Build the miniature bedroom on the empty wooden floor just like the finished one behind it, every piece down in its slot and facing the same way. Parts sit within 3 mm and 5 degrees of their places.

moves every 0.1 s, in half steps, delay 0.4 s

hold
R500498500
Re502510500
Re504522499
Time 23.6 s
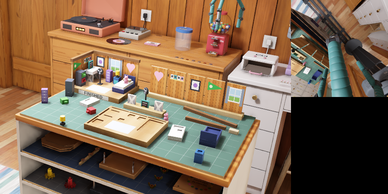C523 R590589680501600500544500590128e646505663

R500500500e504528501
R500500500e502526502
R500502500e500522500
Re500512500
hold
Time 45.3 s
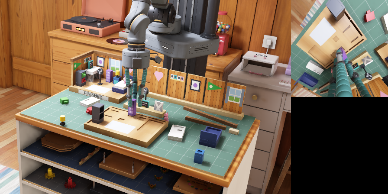C523 R501648593504599489410508542026e509526634

R499500504
R499500504502500500500
R500502500504500501500
R500504498509500503500
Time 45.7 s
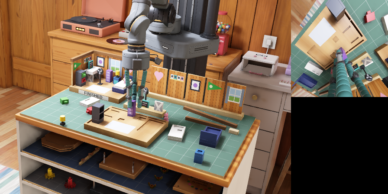C523 R501649593503599489409507542026e509527634

R503506495513500504500
R503506493513500504500
R501506494511500504500
R501506496
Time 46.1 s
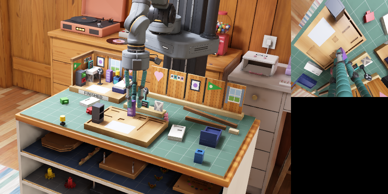C523 R501650593503600493409505542026e509528632

hold
R500502500500500500500
hold
hold
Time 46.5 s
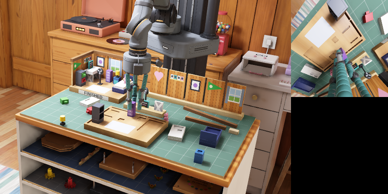C523 R501651592500600501409500542026e511531628

R500502500500500500510
R500502500500500500509
hold
hold
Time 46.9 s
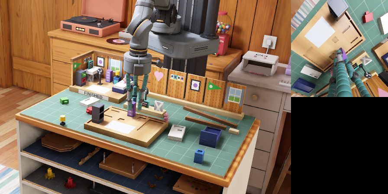C523 R501651592500600501409499542026e511531628

hold
R500494500
R500484498
R500468500
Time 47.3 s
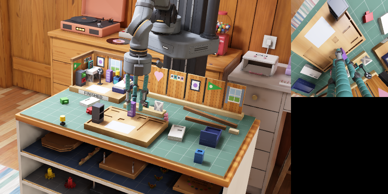C523 R501651592500600501409499542035e511531628

R503456495498502500510
R523454471494518501500
R547462443490536502500
R564482424486548502500
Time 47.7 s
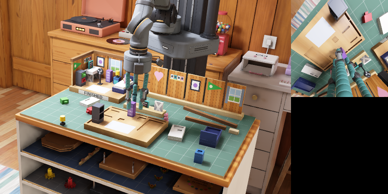C523 R501647592500600501409499542035e512529630

R568500417484552503500
R568506415484554501500
R568508415482554499500
R568510415479554498500
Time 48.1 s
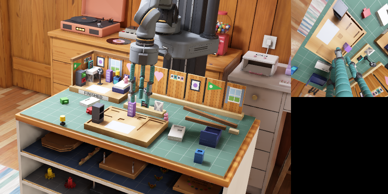C523 R510640581498600495422502562045e519528630

R568510415479554496500
R568508415479554494500
R568508415479552494500
R568508415478552492500
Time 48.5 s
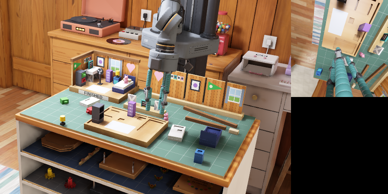C523 R524642563494599484453511587045e532534623

R568510415476552490500
R564512415476548490500
R559516422478544490500
R548520439482536491500
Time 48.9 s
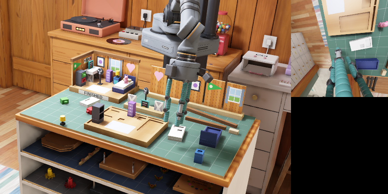C523 R539643545490596473491526596045e544545617

R533524456486524492500
R517524473491514495500
R508520486494506499500
R503512493
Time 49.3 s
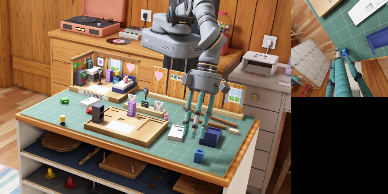C523 R552647529486592464525538589045e554560612

hold
hold
hold
hold
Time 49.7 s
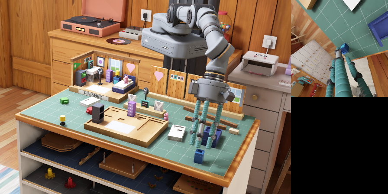C523 R555651526485591461531542585045e556567611

hold
R502506498
R502514498
R500526498
R500530498
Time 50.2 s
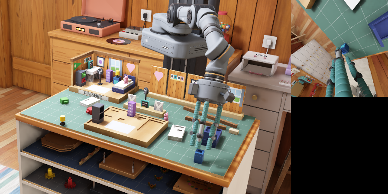C523 R555651525485591461531542585045e556567611

R500528500
R500520500500500500482
R500510498
R500506498
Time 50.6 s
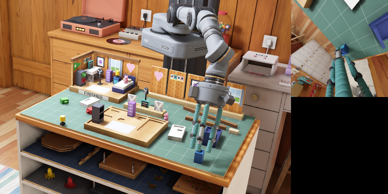C523 R555655525485591461531542585045e556571610

hold
hold
hold
R500500502
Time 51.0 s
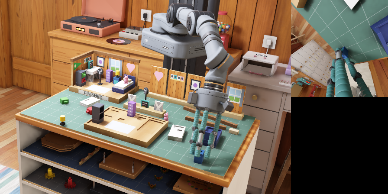C523 R555659525485591461531542585034e556573610

R498488502500500500506
R495474507500496498500
R482470524502482498500e489434518
R469472542502470498500e477414529
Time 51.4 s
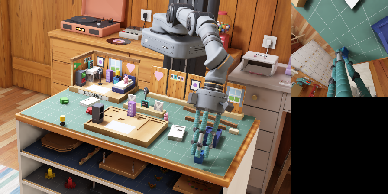C523 R555659525485591461531542585031e556573610

R462474558502462498500e459408532
R453482567504454497500
R446492573503450495500
R446494573501450494500e391430513
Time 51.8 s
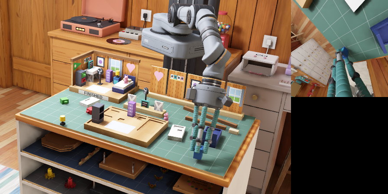C523 R552654528490591460523542588031e554560613

R448494570501450496500e380446513
R442496575503448495500e380466521
R441494582503444491500e383478529
R442492585501440492500e387484536
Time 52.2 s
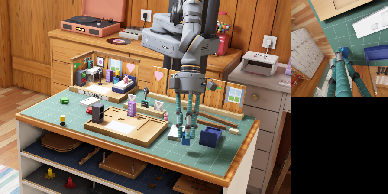C523 R542650542505591458494542591031e537542618

R441492590499436492500e393492535
R439494592499436492500
R439498590501438492500
R445502581501444492500
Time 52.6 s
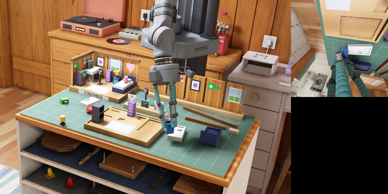C523 R529648559522591464461542582031e513535625

R457510565501456494500
R470518546501470496500
R484522525500482498500
R494520511500492500500
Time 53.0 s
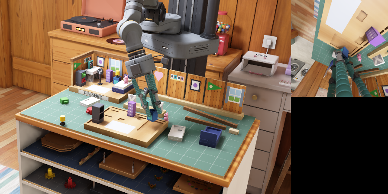C523 R516647578540589477431546556031e494535631

R499510504
hold
hold
hold
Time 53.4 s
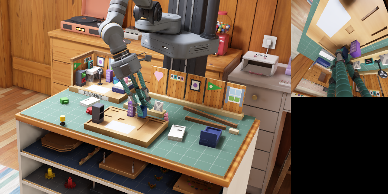C523 R510650586547587485423548541031e488539631

hold
R500502502
R501506504500502500500
R500508502
R500506500
hold
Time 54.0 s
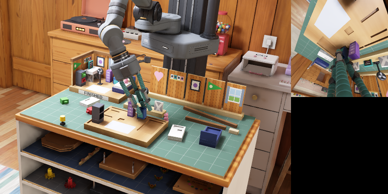C523 R510651587546587485422548541031e488539631

R498500498
R496500499
hold
R498502500498500502500
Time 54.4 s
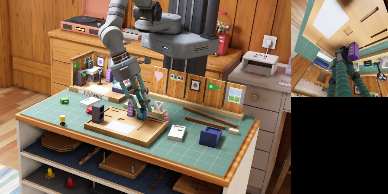C523 R510653587546587485423548542031e488540631

R500504500497502507500
R502506502496502511500
R504506501496500513500
R504506501497498509500
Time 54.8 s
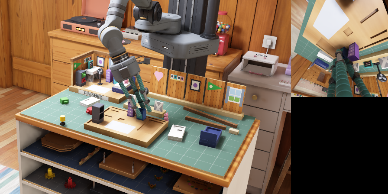C523 R510653587546587485423548542031e488540631

R502506502499500504500
hold
hold
R502502500500500500510
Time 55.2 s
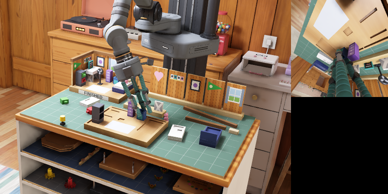C523 R510654587539590482420543541031e491537632

R502502500500500500509
hold
R500500500
R500498500
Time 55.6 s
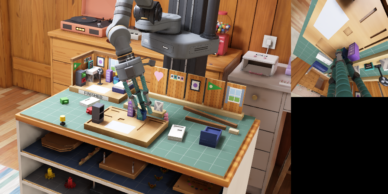C523 R511654587538591481419542541032e492537632

R500494500
R500486500
R500472502
R503458506502502502486
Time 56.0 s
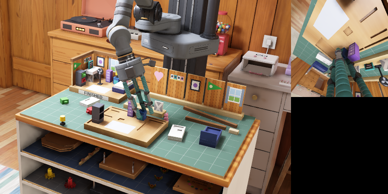C523 R511654587538591481419542541040e492537632

R514454524514514512500
R528458546525528524500
R539474558528536534500
R540490562529540539500e621460509
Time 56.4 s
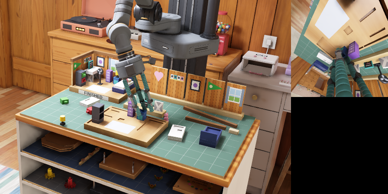C523 R511650587538591481419542541040e493533635

R537500560527540540500e628476498
R537506558523536541500e617490493
R529512550519528537500
R518518535513520530500
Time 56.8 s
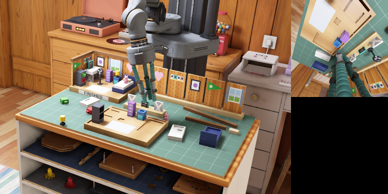C523 R517642597518598491425519563026e513522640

R510520521509512519500
R506520509504506509500
R503512504
R501504504
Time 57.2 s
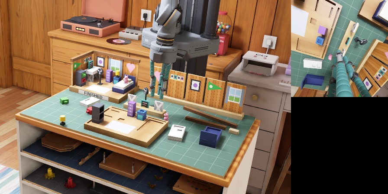C523 R524644608491599505440491580026e533521637

hold
hold
hold
R500510498
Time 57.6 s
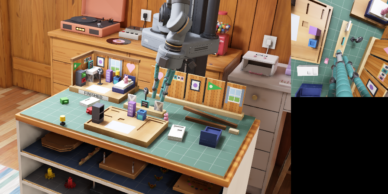C523 R525647610484598508445485582026e536523635

R499520496
R499530496
R500536498
R500532500
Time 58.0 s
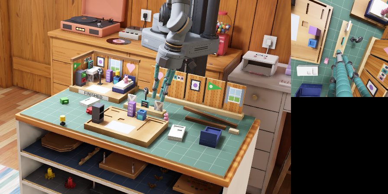C523 R525648610484598508444485582026e536523635

R500524502500500500483
R500514500
hold
R500502500
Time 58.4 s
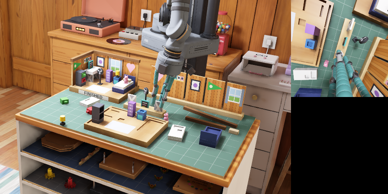C523 R525655610484598508444485582026e536528629

R500500500
R500500500500500500496
R500498500500500500496
R500492500
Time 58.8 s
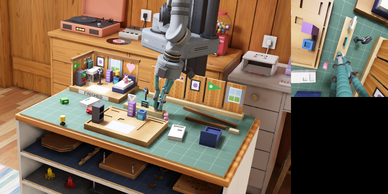C523 R525657610485598508445485582012e536529628

R500486500
R500480500
R500472500
R496456499
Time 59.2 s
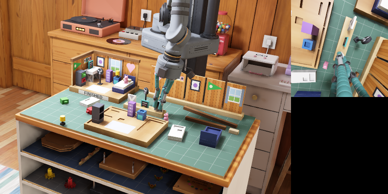C523 R525656610484598508445485582012e536529628

R485442495498500500500
R461436485496502501500
R437440475494502501500
R417458466490500502500
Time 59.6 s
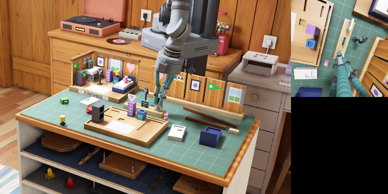C523 R524649610484598508444485582011e536524633

R406476462489500504500
R404488460489500504500
R404494460489500504500
R403500458487500504500
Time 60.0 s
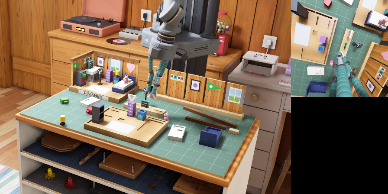C523 R512637605484599503445489583011e528519641

R407510460487500504500
R421532467488500502500
R441554474490500502500
R465556484
